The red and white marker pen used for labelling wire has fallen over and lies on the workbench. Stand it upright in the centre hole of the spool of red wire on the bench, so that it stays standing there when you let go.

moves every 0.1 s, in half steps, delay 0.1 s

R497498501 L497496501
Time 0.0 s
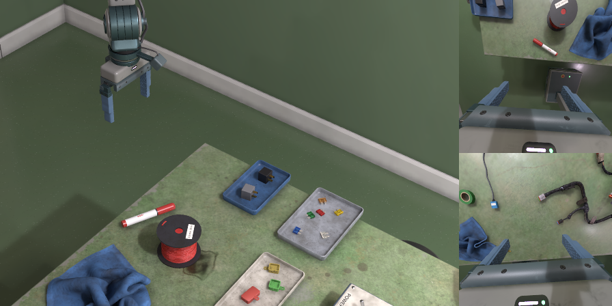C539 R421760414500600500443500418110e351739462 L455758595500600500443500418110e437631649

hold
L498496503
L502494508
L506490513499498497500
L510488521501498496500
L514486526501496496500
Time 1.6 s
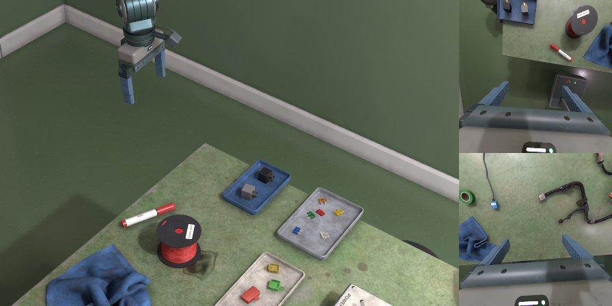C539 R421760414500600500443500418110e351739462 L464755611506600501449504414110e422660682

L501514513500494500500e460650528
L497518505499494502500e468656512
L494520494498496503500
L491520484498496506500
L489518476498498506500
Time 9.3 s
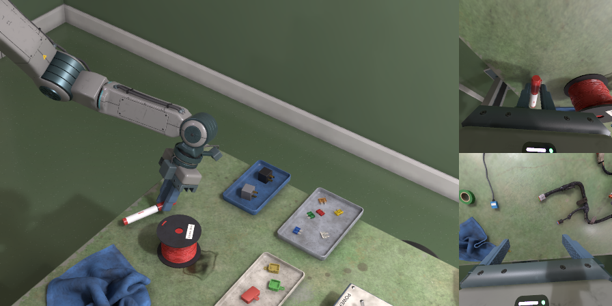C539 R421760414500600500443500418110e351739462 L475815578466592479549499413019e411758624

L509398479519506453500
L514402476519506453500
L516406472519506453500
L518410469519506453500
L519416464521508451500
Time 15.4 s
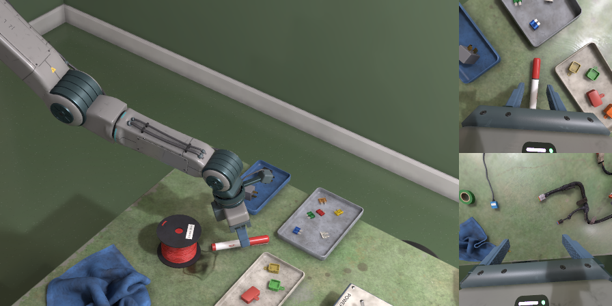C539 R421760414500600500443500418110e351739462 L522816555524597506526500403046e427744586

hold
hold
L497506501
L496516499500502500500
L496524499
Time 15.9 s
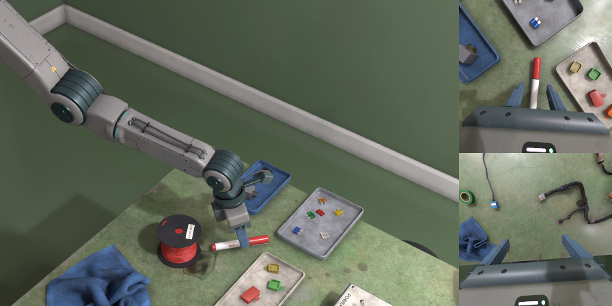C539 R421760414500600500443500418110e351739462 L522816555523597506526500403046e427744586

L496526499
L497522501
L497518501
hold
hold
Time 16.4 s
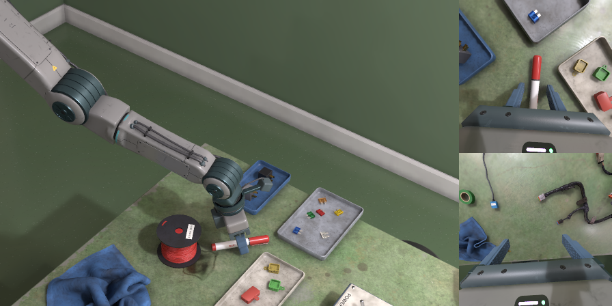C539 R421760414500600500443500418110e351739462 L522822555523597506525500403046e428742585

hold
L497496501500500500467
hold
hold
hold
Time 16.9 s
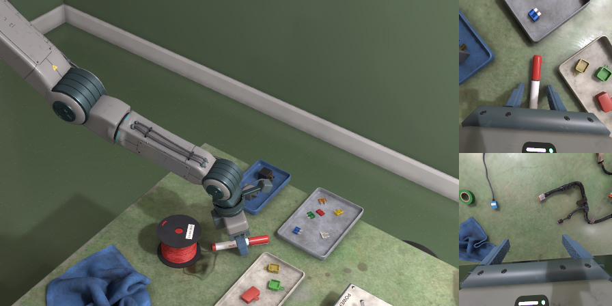C539 R421760414500600500443500418110e351739462 L522822555523597506525500403046e429742584

hold
hold
hold
hold
hold
hold
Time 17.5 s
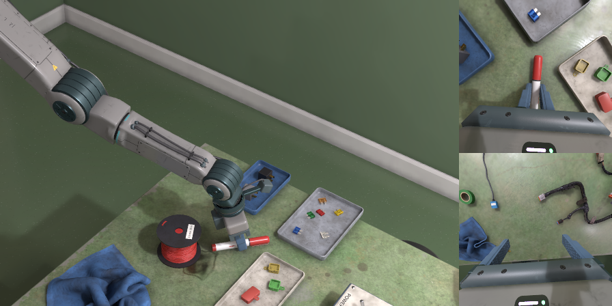C539 R421760414500600500443500418110e351739462 L522822555523597506525500403016e429741584

hold
L496496502500500500496
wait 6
L494470501500496500500
L492442504500494500500
L479404513499488497500
L462380525501484498500
L438374538500482500500
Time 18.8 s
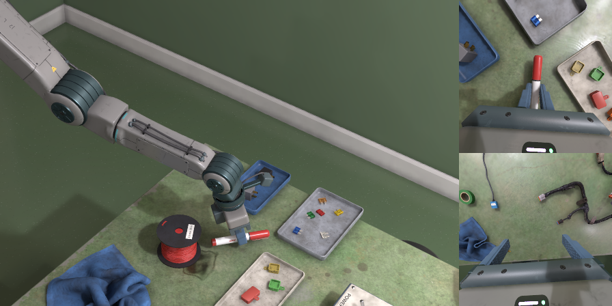C539 R421760414500600500443500418110e351739462 L522816555523597507527500404016e426745587

L417382553500482500500
L398410567500482500500
L382440575500480500500
L375480580499480502500
L374514582501480503500
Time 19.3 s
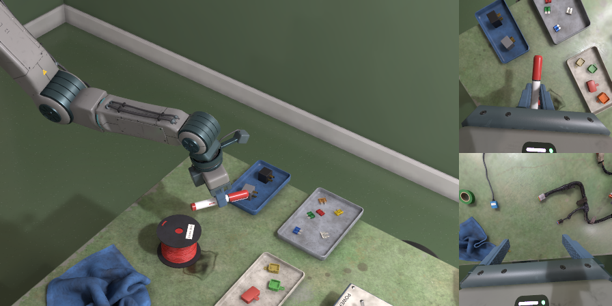C539 R421760414500600500443500418110e351739462 L507796565523597509539499408016e415757603

L384552577501480503500
L396584565502480501500
L420612552500480500500
L441626538500482500500
L463610523500486500500
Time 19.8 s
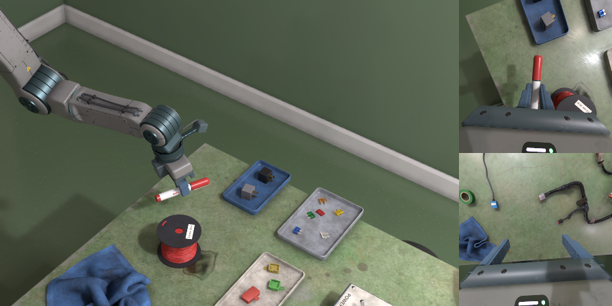C539 R421760414500600500443500418110e351739462 L486806579521597512551500414016e399765621

L478582512500490500500
L488546507
L493522503500496500530
hold
hold
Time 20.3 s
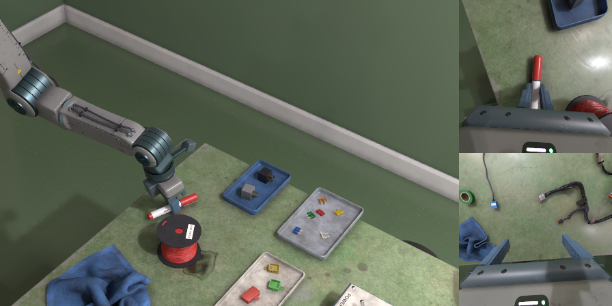C539 R421760414500600500443500418110e351739462 L482822582520597514557500418016e393768621

hold
hold
hold
hold
hold
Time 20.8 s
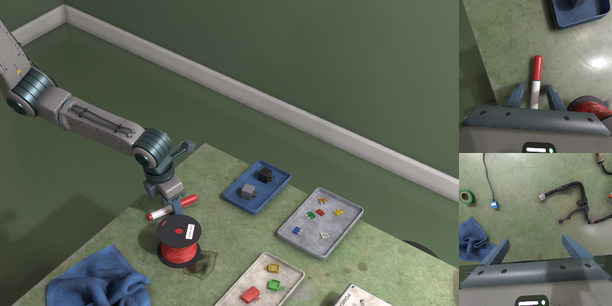C539 R421760414500600500443500418110e351739462 L481822582520597514557500418046e392768621

hold
L497490501497500505500
L498484499489500512500
L502478501483500522500
L507476504477500531500
L509474508476500537500
L512474511474500538500
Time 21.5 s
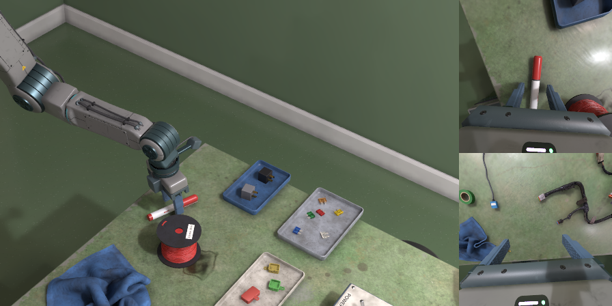C539 R421760414500600500443500418110e351739462 L482820582511599507557500418046e397765624

L512474511473502537500
L514474512473500537500
L516476513472500539500
L517478514472500539500
L520482513472500539500
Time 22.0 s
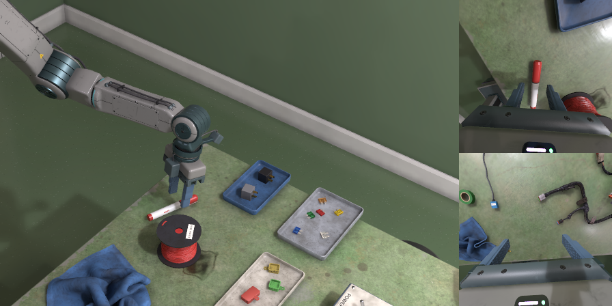C539 R421760414500600500443500418110e351739462 L485816584485598490557500418046e410758627

L518488512473500537500
L513494509478500533500
L507500504483500525500
L501502503489500517500
L497500501
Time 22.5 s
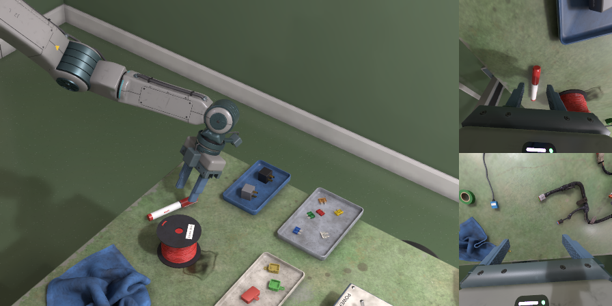C539 R421760414500600500443500418110e351739462 L488814586462589474557500418046e422749623

hold
hold
hold
hold
L497506501
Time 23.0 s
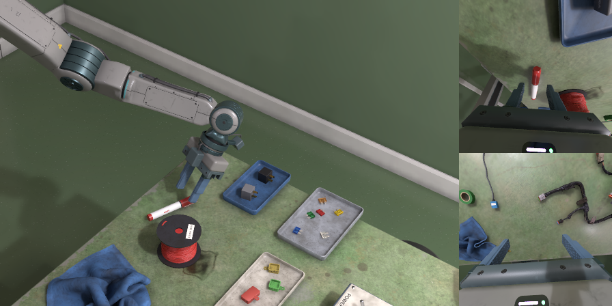C539 R421760414500600500443500418110e351739462 L488815587459587471557500418046e424748621

L496516499
L496526499
L497528498
L497524498
L498518499
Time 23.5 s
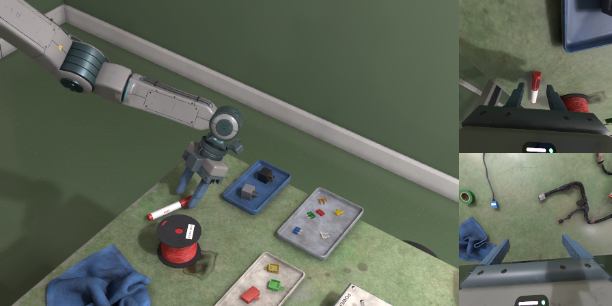C539 R421760414500600500443500418110e351739462 L488819586459586471557500418046e424748620

L497510501
hold
hold
L497496501501500498468
hold
hold
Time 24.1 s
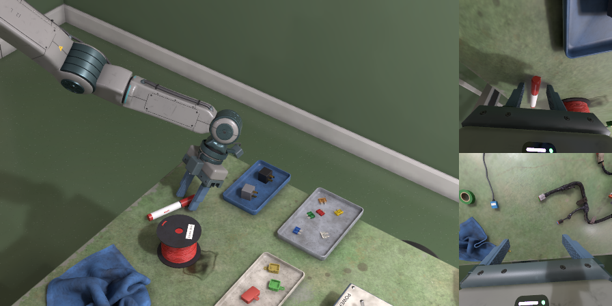C539 R421760414500600500443500418110e351739462 L488821587459587472557500418046e425747618

hold
hold
hold
hold
hold
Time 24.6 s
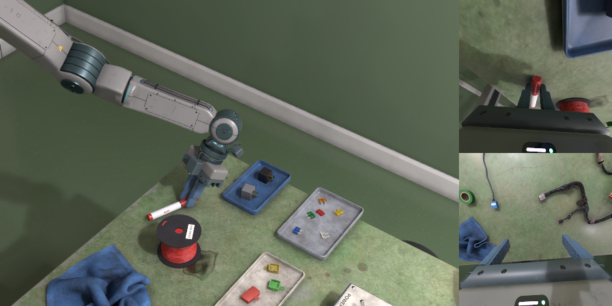C539 R421760414500600500443500418110e351739462 L488821587459587472557500418017e425748618

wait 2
L498480499503502492500
L498462496508502484500
L500438493514504471500
L498418489518506462500
L497404483522506457500
L497400479521506454500
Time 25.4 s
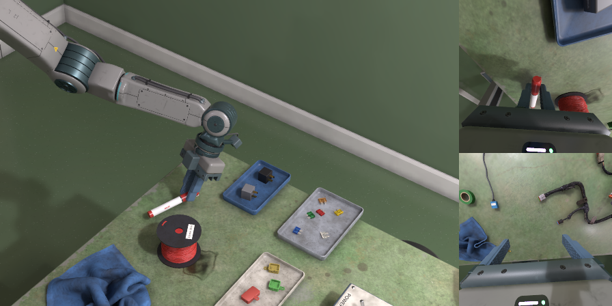C539 R421760414500600500443500418110e351739462 L489814586470593478555498417017e419752624

L499402473521506454500
L501406467521506454500
L501412462523508455500
L501414460524508453500
L501420455524506453500
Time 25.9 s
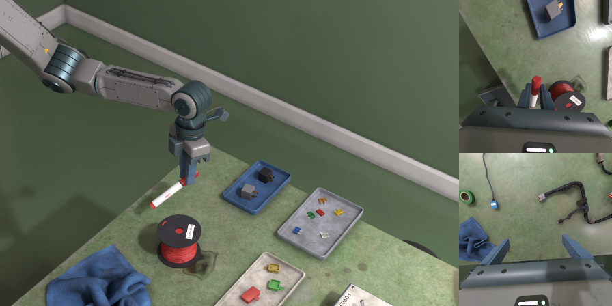C539 R421760414500600500443500418110e351739462 L489796581499600493550495414017e411756629

L499424451524506453500
L498430448524506453500
L498434446524506453500
L498442446524506453500
L497448443522506452500
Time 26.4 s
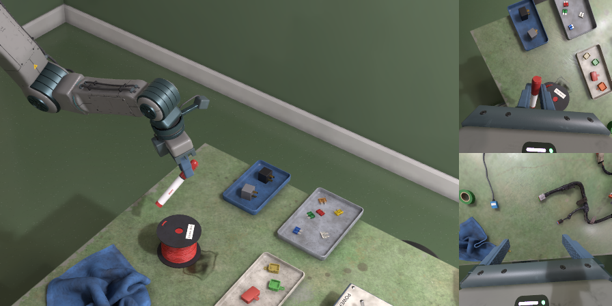C539 R421760414500600500443500418110e351739462 L490783571530595508544494411017e405763617

L496454442525508452500
L494460441525508452500
L492468440525506452500
L492476440525506452500
L491488441525506452500
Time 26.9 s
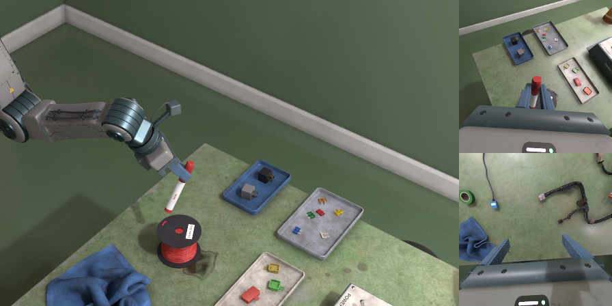C539 R421760414500600500443500418110e351739462 L489774560559579520538495408017e391770597

L489498445524506453500
L488506453521506458500
L484512466515506467500
hold
L491506492505504489500
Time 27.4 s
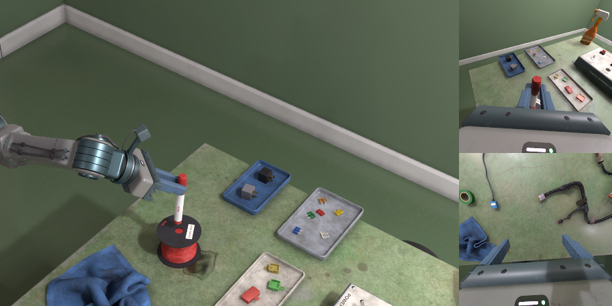C539 R421760414500600500443500418110e351739462 L488774550578557527534498406017e373772583

hold
hold
hold
hold
hold
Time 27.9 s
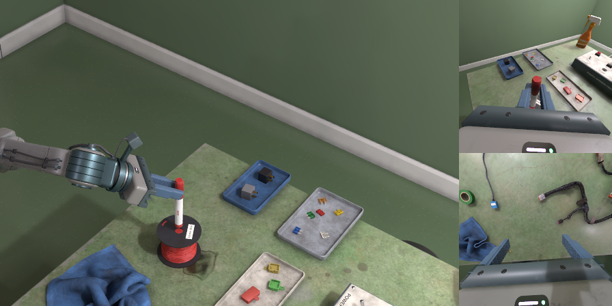C539 R421760414500600500443500418110e351739462 L487775548582550527532499405017e370773582

hold
L501496503
L502498504
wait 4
L497502501
L494508501
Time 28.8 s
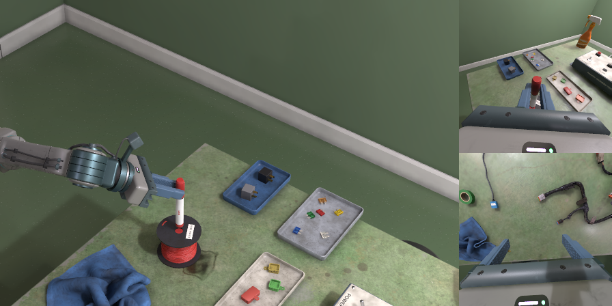C539 R421760414500600500443500418110e351739462 L487776548582550527532499405017e370773583

L494514501
L497518501
L497518501
L499516502
L497516501
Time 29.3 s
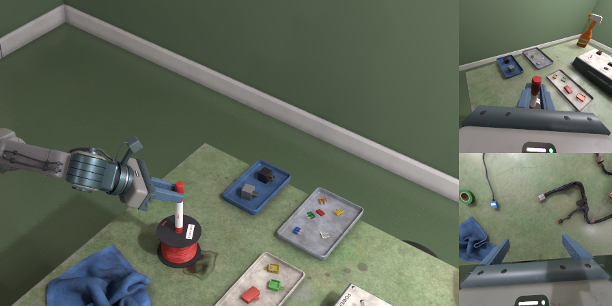C539 R421760414500600500443500418110e351739462 L487778548582550527532499405017e369773583

L499516502
hold
hold
hold
hold
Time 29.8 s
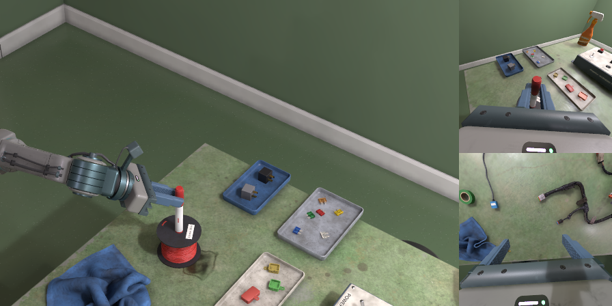C539 R421760414500600500443500418110e351739462 L487781548582550527532499405017e369773584

L497498501
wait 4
L497498501
hold
hold
L497514501
L497532501
L497552501
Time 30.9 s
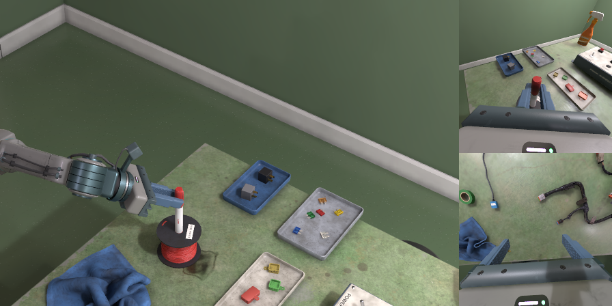C539 R421760414500600500443500418110e351739462 L487783548582550527532499405017e369773584

L499562502
L499564502
L499558502
L499544502
L497532501
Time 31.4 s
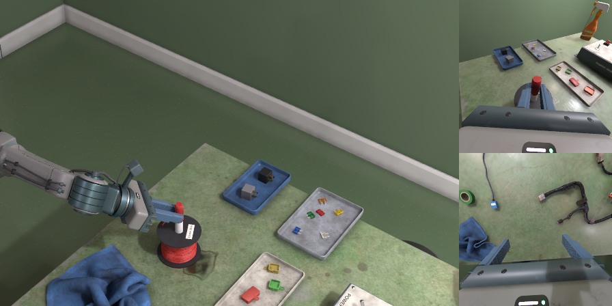C539 R421760414500600500443500418110e351739462 L487793548582550527532499405017e368774585

hold
hold
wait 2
L499498502500500500529
hold
hold
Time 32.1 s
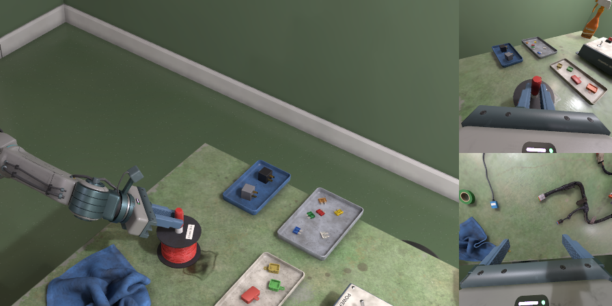C539 R421760414500600500443500418110e351739462 L487798548582550527532499405017e368774586

hold
L499498502
hold
L496494499
L482482495
L462464489
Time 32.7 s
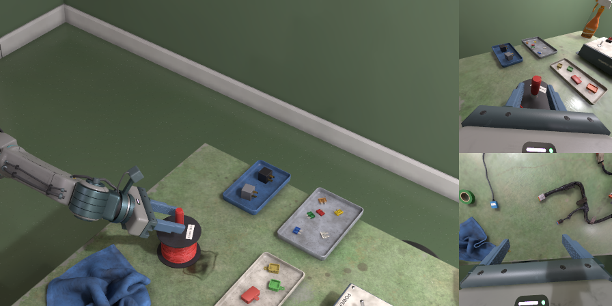C539 R421760414500600500443500418110e351739462 L487798548582550527532499405046e368774586

L437438482
L420420476
L426426477
L450450486
hold
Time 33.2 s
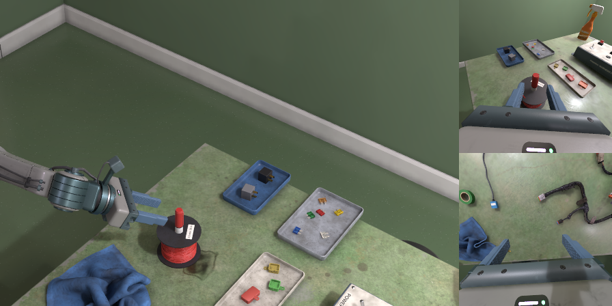C539 R421760414500600500443500418110e351739462 L478789545582550527532499405046e357773580

hold
hold
hold
hold
hold
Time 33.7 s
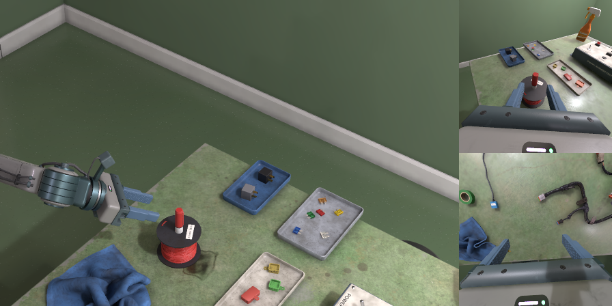C539 R421760414500600500443500418110e351739462 L474785544582550527532499405046e354773578

hold
hold
hold
hold
hold
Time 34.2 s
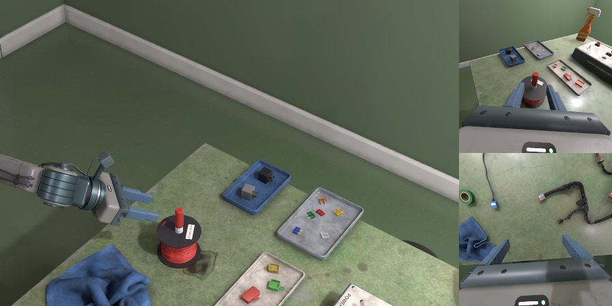C539 R420760414500600500443500418110e351739462 L473785544582550527532499405046e354773578

hold
hold
hold
hold
hold
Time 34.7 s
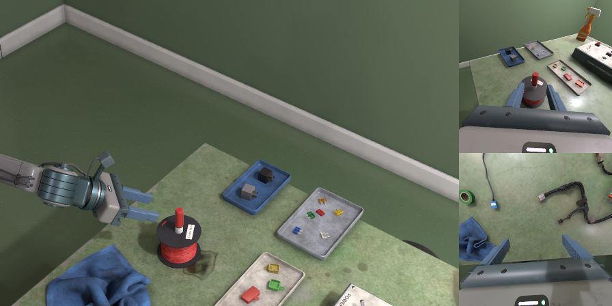C539 R420760414500600500443500418110e351739462 L473784544582550527532499405046e354773578

done
